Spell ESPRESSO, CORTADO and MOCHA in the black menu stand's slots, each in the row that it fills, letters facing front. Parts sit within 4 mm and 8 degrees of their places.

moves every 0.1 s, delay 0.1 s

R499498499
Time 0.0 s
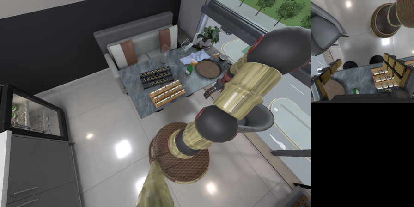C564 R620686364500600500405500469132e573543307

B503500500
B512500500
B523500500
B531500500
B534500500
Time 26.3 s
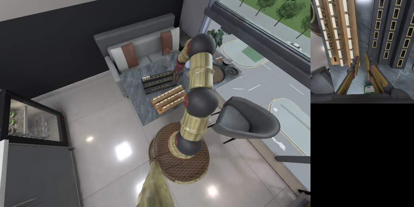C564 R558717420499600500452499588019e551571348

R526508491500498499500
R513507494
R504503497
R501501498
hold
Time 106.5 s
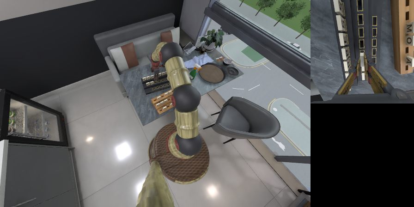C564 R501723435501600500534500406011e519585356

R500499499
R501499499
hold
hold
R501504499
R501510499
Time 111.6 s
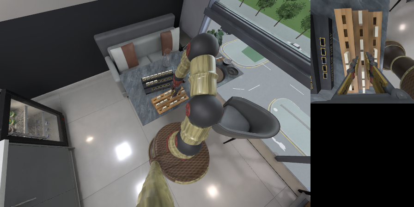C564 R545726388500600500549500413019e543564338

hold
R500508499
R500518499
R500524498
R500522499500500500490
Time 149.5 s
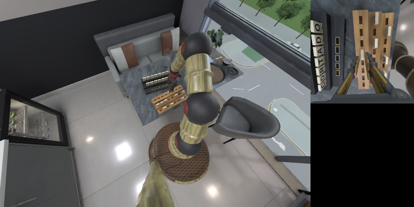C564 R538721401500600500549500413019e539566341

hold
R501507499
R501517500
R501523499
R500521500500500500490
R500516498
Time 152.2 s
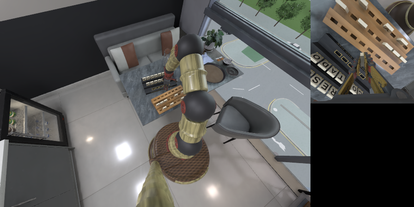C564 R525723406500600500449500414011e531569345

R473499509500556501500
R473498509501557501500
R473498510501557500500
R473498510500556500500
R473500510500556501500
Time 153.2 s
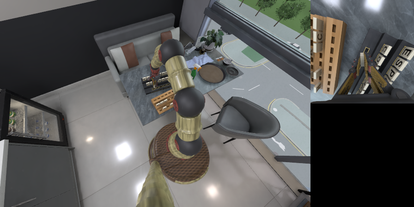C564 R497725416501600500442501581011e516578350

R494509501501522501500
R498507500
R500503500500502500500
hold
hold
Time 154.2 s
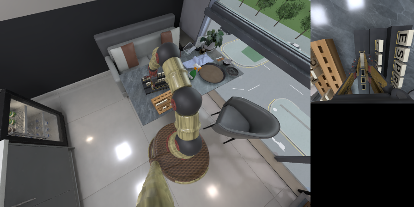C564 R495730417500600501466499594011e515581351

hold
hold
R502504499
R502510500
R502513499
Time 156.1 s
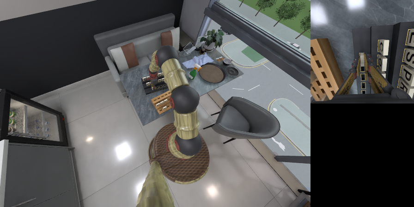C564 R495738418500600500466500594013e514587355

hold
hold
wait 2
R501499500
R502499500
hold
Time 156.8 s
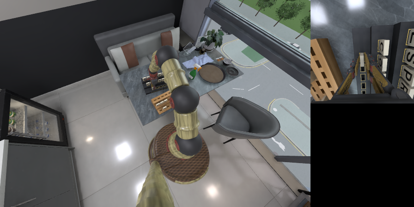C564 R495739418500600500466500594019e514587355

hold
hold
R501496500
R501492500
R501484499
R501476497
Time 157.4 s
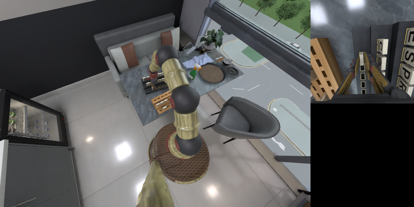C564 R496736417500600500466500594019e514585353

R502469490500499500500
R504468482500498500500
R507475470500497500500
R510484460500497500500
R511492454499496500500
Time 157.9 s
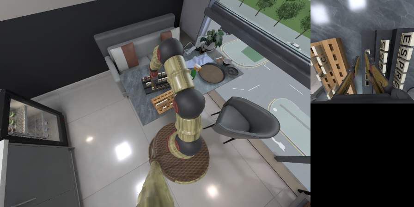C564 R498724406500600501463499593019e516571344

R512496452499495500500
R512498452499495500500
R512499452499496500500
R512500452499496500500
R511500453499495500500
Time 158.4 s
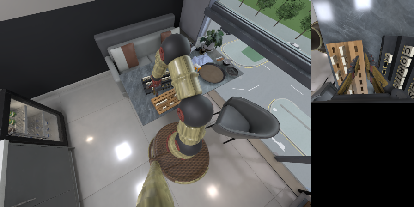C564 R503723382500600501456499590019e519562334

R510501457499496500500
R509503463499497500500
R506504476499498500500
R504503487
R502501496500499500500
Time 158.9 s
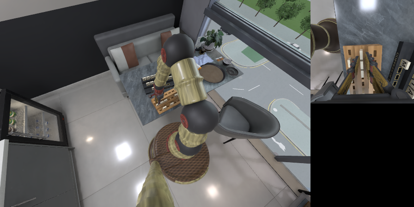C564 R507725367500600500451500587019e519559330

R501500498
hold
R501499499
hold
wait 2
R501508500
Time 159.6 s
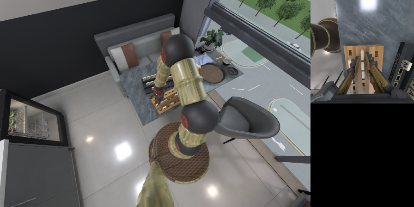C564 R507726366500600500450500587019e519560329

R501517500
R501523499
R501522499500500500490
R501516500
R501509499
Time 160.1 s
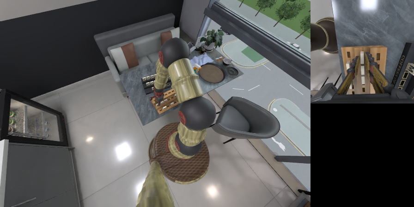C564 R507736366500600500450500587019e517568335

hold
R501500499
hold
hold
hold
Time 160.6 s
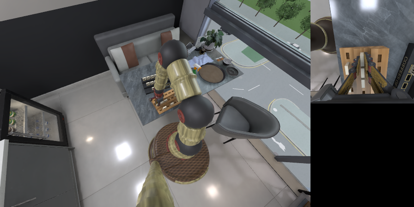C564 R507737367500600500450500587011e517569336

R501499499500500500497
hold
hold
R501496500
R501492500
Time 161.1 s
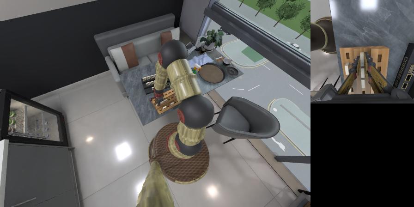C564 R507737366500600500450500587011e517568336

R501484500
R501476501
R501471509500501500500
R500471519500502500500
R500479532500503500500
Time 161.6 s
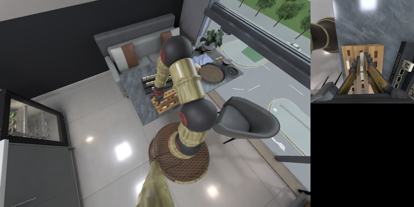C564 R507726370500600500452500587011e519561331

R500488542500504500500
R500495548500504500500
R500497551500504500500
R500499550500505500500
R500499550501505500500
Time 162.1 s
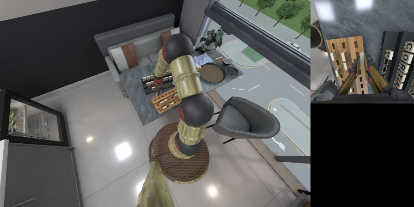C564 R506723394500600499458501591011e521566340

R500501550501505500500
R500504549501504500500
R500508545501504500500
R501511537501503500500
R501511524501502500500
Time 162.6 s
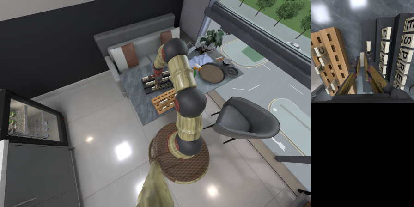C564 R506727418500600499465501594011e521578351

R500509512
R500505503502501500500
R500502500
hold
hold
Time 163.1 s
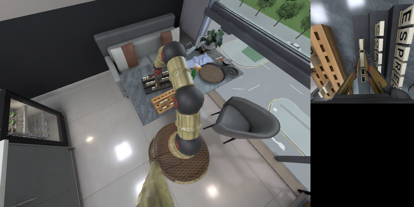C564 R506730422500600501467499594011e521582353

hold
R501504498
R501510498
R500513498
R500511499
R500509499
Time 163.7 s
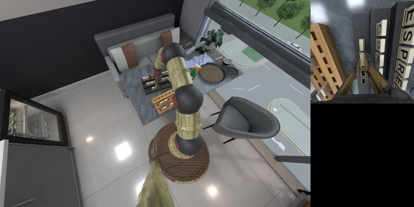C564 R506734421501600501467500594011e520585355

R501507500500500501500
R501505499
R501504499
hold
R500500499
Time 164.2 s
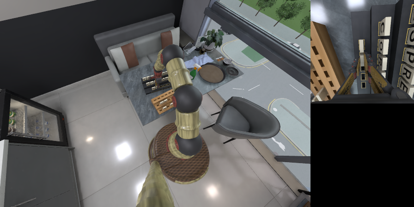C564 R506738421500600500467500594011e520588356

hold
hold
R501499499500500500508
hold
hold
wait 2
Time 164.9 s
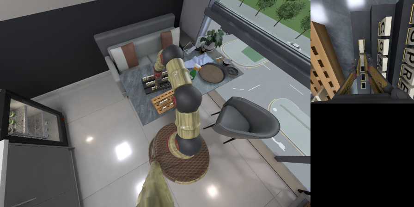C564 R506739421500600500467500594015e520588356

hold
hold
hold
hold
R500496499
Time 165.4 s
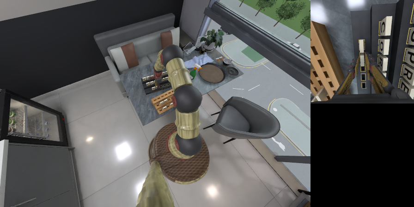C564 R506739421500600500467500594019e520588356

R500492499
R500482499
R501474497
R503468490500499500500
R505469478500498500500
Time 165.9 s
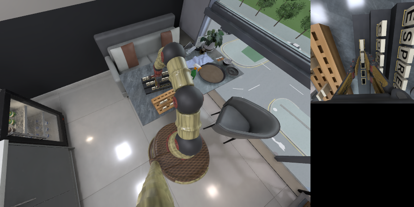C564 R506730419500600501466499594019e521580352

R508476464500496500500
R511485452499495500500
R513494445499495500500
R513497444499495500500
R513499442499494500500
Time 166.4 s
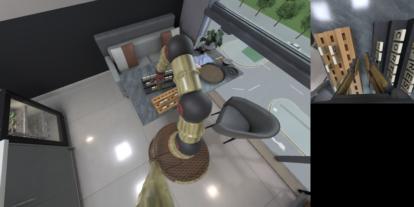C564 R511723396500600501459499591019e524566340

R512499444499494500500
R511501449499495500500
R510503457499496500500
R507504471499497500500
R504504484
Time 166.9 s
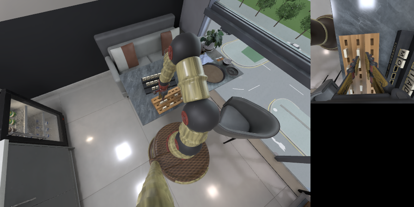C564 R516725373500600501451499587019e526560332

R502502494
R501501498
hold
hold
hold
R500508500
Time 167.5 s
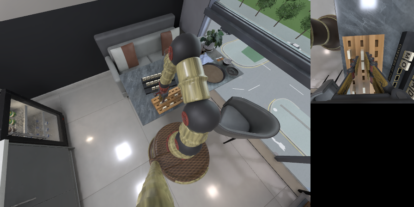C564 R517726372500600500451500587019e526560332

R500517500
R501524499
R501522499500499500490
R501516499
R500508499
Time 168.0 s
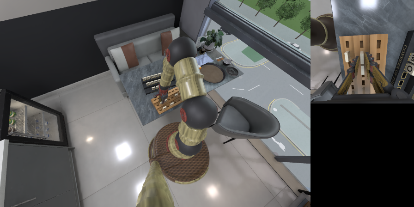C564 R516735372500600499450500587019e524568338

R500503499
hold
hold
hold
hold
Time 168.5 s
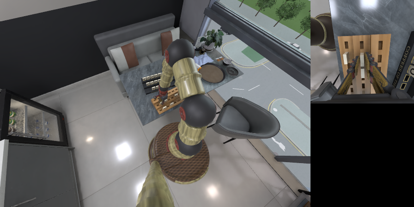C564 R516737372500600500450500587019e524569339

hold
hold
hold
R501496499
R501493499500500500497
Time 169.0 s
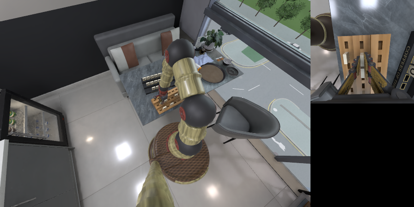C564 R516737372500600500450500587011e524569338

R501485500
R501477501500497500500
R501471506500485500500
R501469513500472500500
R500473524500458500500
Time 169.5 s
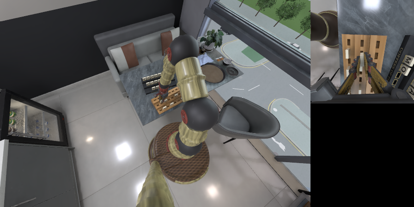C564 R517726375500600500434500575011e526561333

R500481532500449500500
R500490537500444500500
R501496538500443500500
R501498538500443500500
R501498537500443500500
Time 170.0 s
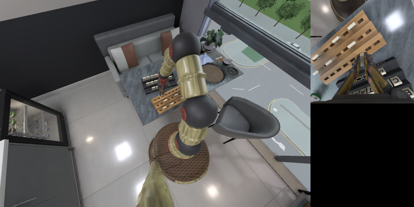C564 R516721393500600500401500488011e527563338

R500498537501442500500
R500499537501442500500
R500500538501443500500
R501503538500443500500
R501506537500443500500
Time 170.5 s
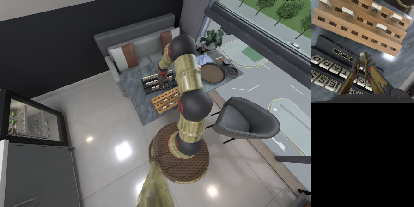C564 R516722413501600500458500409011e527571347

R500510534501444500500
R500512527501452500500
R500513518501462500500
R500511508501478500500
R500508502501491500500
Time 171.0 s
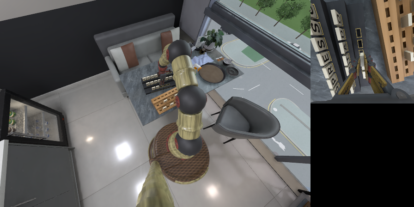C564 R516728425501600500532500405011e527582354

R500504499
R500501499
hold
hold
hold
R501505499
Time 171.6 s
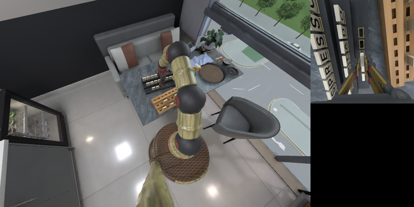C564 R516730425501600501533500406011e526583355

R500511499
R500514499500499500500
R500511499
R501508499
R501507499
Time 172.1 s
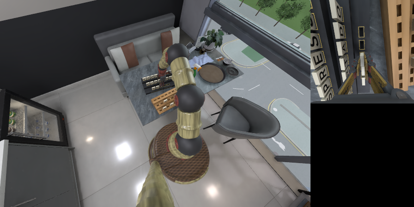C564 R516736425501600500534500406011e526587357

R501506499
R501505499
hold
R501499500
hold
hold
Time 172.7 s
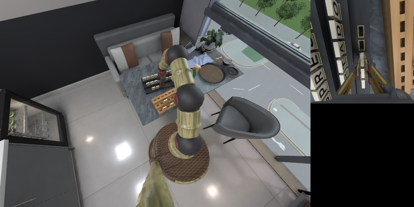C564 R516739425501600500534500406011e526589358

R501499500500500500508
hold
Re498501505
hold
hold
hold
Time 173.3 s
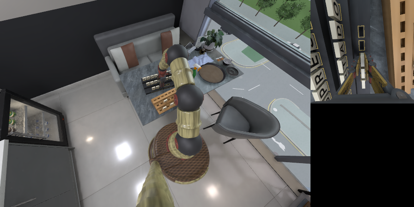C564 R516739425501600500534500406019e526589358

hold
hold
hold
hold
hold
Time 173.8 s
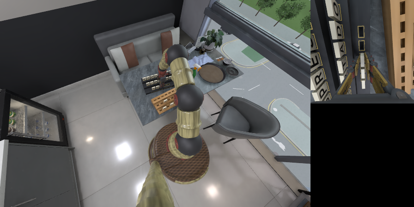C564 R516739425501600500534500406019e526589358

hold
R500496499
R500492499
R500484499
R502476498
R510469496
